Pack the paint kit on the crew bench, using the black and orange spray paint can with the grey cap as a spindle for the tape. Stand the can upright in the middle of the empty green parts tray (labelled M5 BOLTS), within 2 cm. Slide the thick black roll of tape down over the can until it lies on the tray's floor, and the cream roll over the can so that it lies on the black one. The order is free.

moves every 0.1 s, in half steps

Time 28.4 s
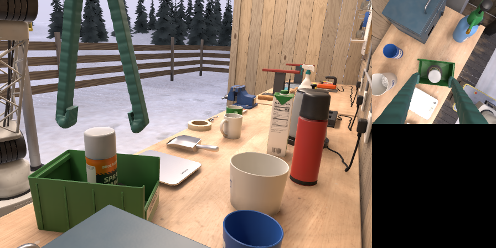C516 R461544395501600500401501514134e370473480

R535468593
R538490604
R538500606
R539504607
R539504607
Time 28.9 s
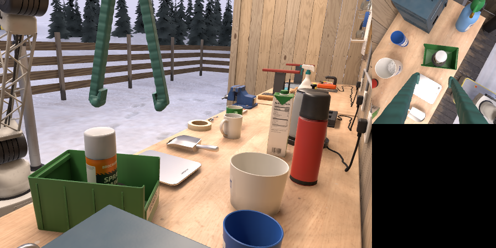C516 R471541421500600499401500514134e371468496

R538506606
R538506606
R538504604
R540506605
R538504604
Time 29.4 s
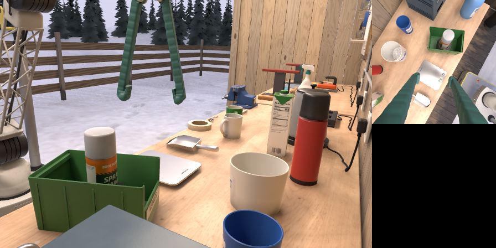C516 R481542450499600499401500514134e371464510

R538504606
R538504604
R538504604
R538506604
R539506607
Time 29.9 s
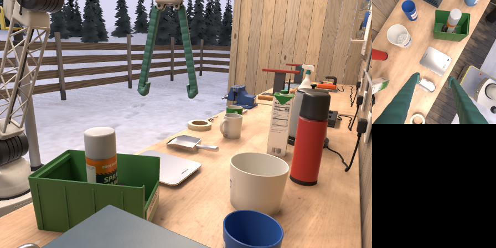C516 R492543478500600499401500514134e373462521

R539506607
R538504604
R538504604
R538506606
R538506606
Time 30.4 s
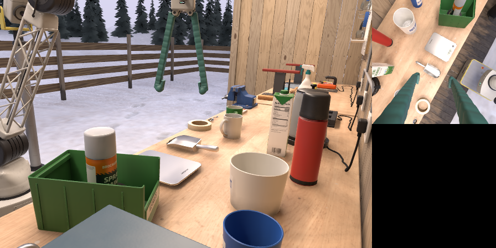C516 R502545506500600499401500514134e378464532

R538504604
R540504605
R540506605
R538508604
R538508604
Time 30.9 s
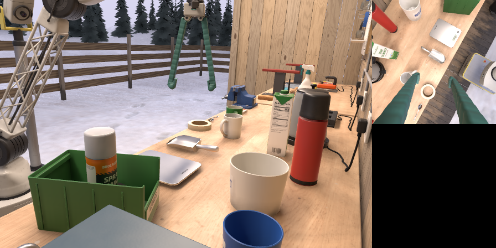C516 R513546534500600499401500514134e387468542

R536518604
R537530602
R534546592
R531564581
R521584559
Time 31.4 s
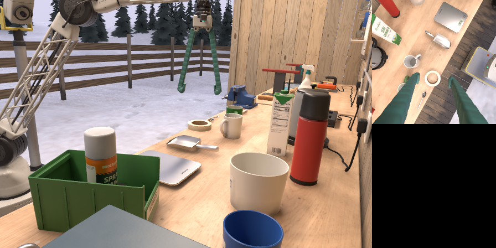C516 R522557559499600499401500514134e396473553

R511594537
R506592514
R501580504
R500558500
R500538500
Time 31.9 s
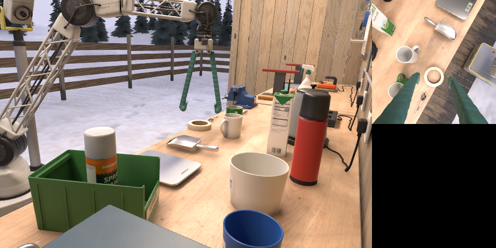C516 R524578564499600500401499514134e396473555

R500520500
hold
hold
hold
hold
hold
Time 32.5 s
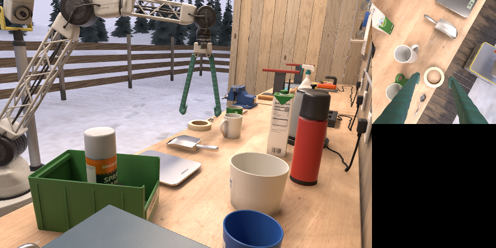C516 R524581564500600500401500514134e395473554

R500518500
R498536499
R498550499
R498552499
R500548500
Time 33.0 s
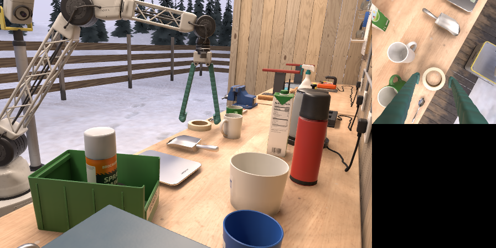C516 R523592564500600500401500514134e396473555

R500536500
R500520500
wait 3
R498500499500500500463
hold
hold
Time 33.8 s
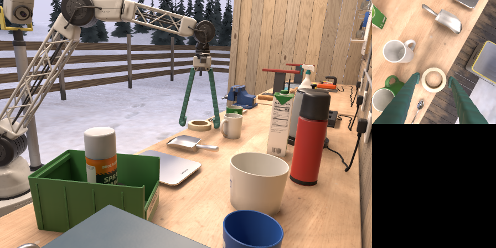C516 R523596564500600500401500514134e396473555

hold
hold
hold
hold
hold
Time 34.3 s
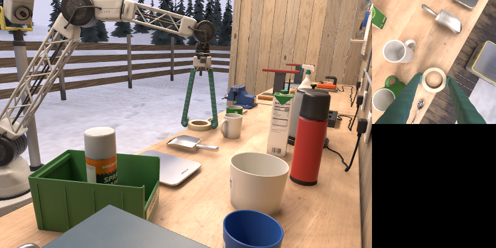C516 R523596564500600500401500514111e396473555

hold
hold
hold
hold
R501478498
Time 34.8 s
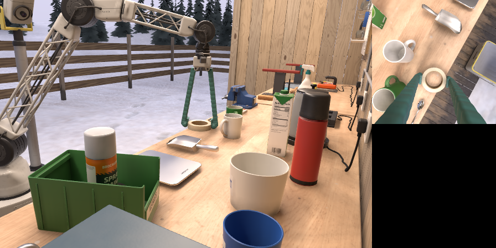C516 R523596564500600500401500514110e396473555

R499452496
R497426495
R498410493
R496396486
R491392476
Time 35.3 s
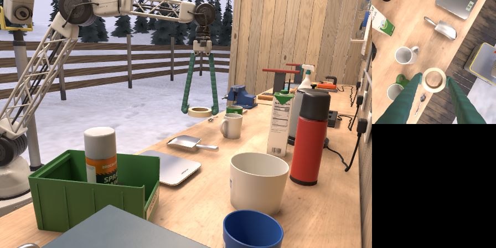C516 R523576563501600500401501514110e394472554

R485396462
R479404447
R474420429
R470436415
R465454405
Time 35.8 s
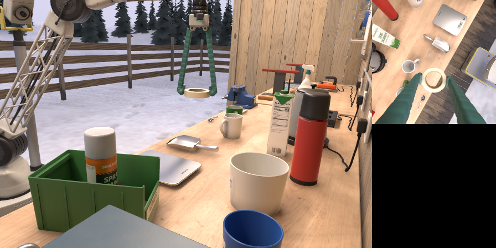C516 R517553547501600501401500514110e390469547

R463468398
R462480394
R461486393
R458486394
R460488395
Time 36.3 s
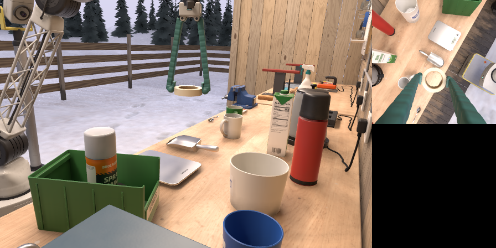C516 R507547520501600502401500514110e381465536

R462490394
R461488393
R461486393
R461486393
R462488394
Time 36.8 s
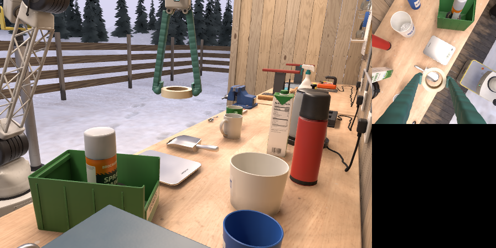C516 R497544491501600502401501514110e374462525

R460488395
R460490395
R461488393
R462488394
R462488394
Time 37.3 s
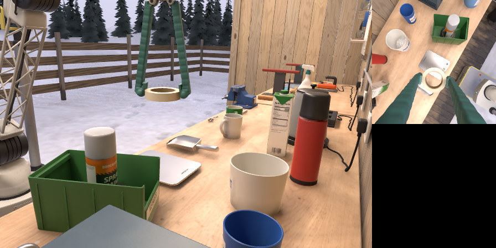C516 R486541463501600502401501514110e371463514

R462490396
R460490395
R461488393
R461486393
R462488394
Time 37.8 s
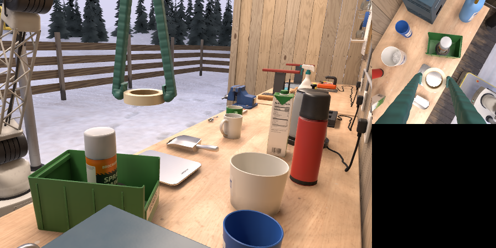C516 R476538435501600501401501514110e370466501

R462490394
R460488395
R460488395
R462490396
R464494396
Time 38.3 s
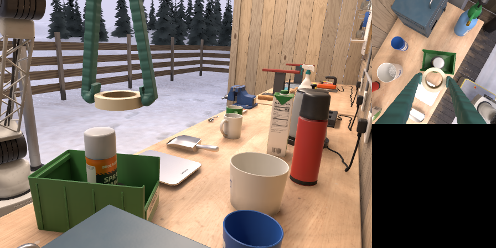C516 R465535407501600501401501514110e372473485

R466502409
R473512426
R482522457
R493528481
R499518496
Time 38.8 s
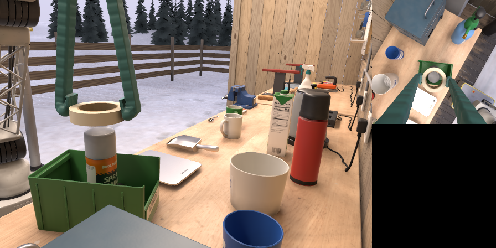C516 R459539391500600501401500514110e373478474

hold
hold
hold
R500518500
R500534500
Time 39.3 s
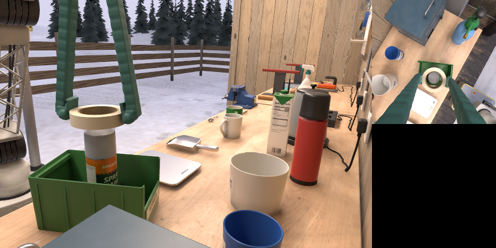C516 R459541390500600500401500514110e372477476

R500544500
R500544500
R500554500
R500564500
R500574500
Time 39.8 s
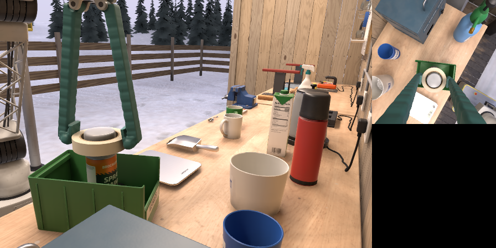C516 R459556390500600501401500514110e370474478

R500582500
R500584500
R500580500
R500564500
R500550500
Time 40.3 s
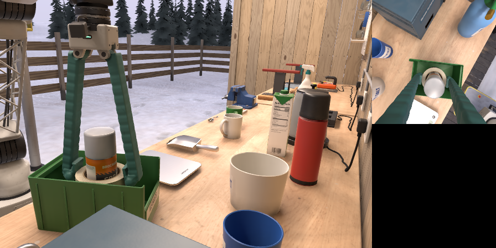C516 R460577390500600500401500514110e368473480

R499536502
R499526502
R500514500
hold
hold
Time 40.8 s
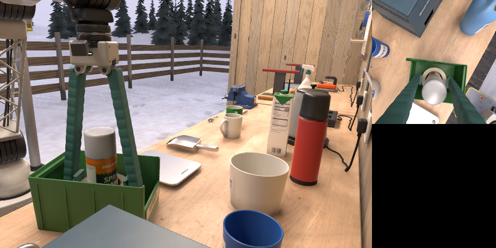C516 R460583390500600500401500514110e368472480

R500502500500500500512
hold
hold
hold
hold
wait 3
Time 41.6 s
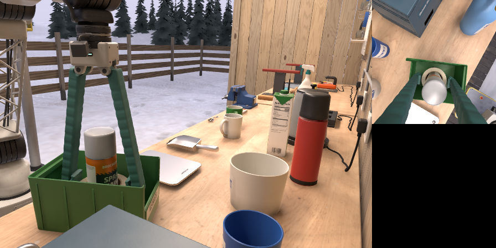C516 R460583390500600500401500514122e368472480

R500476500500500500512
R500450500
R500424500
R499410502
R499398502
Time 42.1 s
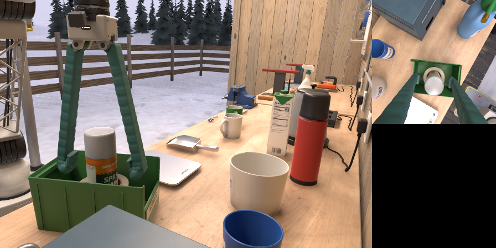C516 R460569390500600500401500514134e368472480

R500396500
R500394500
R497396503
R484402516
R469414530
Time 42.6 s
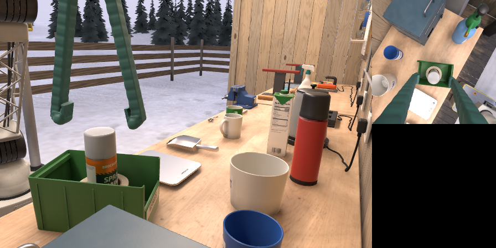C516 R458541392500600500401500514134e370474478

R455436542
R451464548
R457480543
R469488530
R485498514
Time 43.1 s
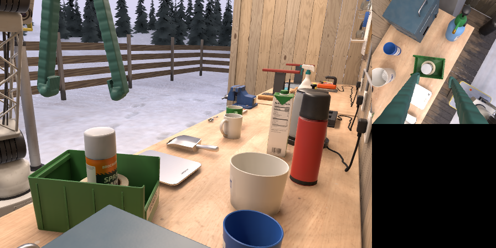C516 R448531402501600500401501514134e360466488

hold
hold
hold
hold
hold
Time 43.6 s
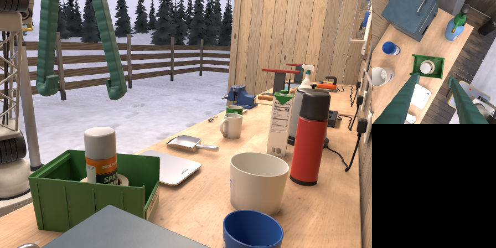C516 R447531403500600500401500514134e360466488

hold
hold
hold
hold
hold
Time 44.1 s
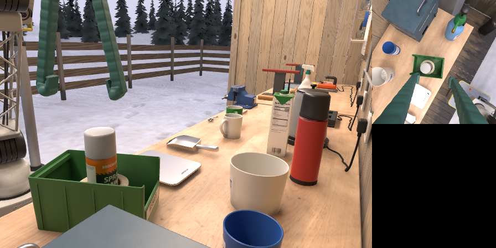C516 R447531403500600500401500514134e360466488

hold
hold
hold
hold
hold
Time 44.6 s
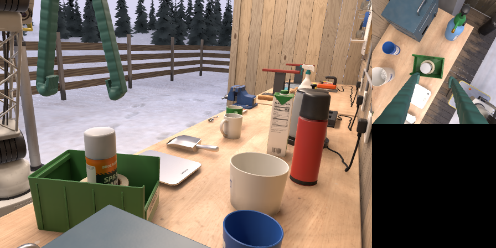C516 R447531403500600500401500514134e360466488

done
